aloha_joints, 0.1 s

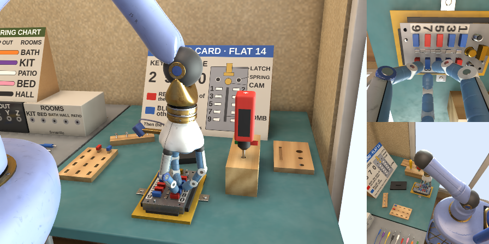R joints 3 55 -43 119 67 40 -64, 358 -232 813, -2 6 -100, 87 -49 -5, 14, tips 0 -17 146, 15 8 145, -11 6 144. Torso joints 583. Base. Camera -249 -402 1197, 90 23 -36, 24 -97 -4
[0.057, 0.955, -0.747, 2.075, 1.162, 0.697, -1.124, 0.10, 0.000, -0.017, 0.146, 0.015, 0.008, 0.145, -0.011, 0.006, 0.144, 0.583, 0.000, 0.000, 0.000]

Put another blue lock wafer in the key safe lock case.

[0.055, 0.953, -0.750, 2.076, 1.158, 0.699, -1.121, 0.11, 0.000, -0.017, 0.146, 0.016, 0.009, 0.146, -0.012, 0.007, 0.144, 0.583, 0.000, 0.000, 0.000]
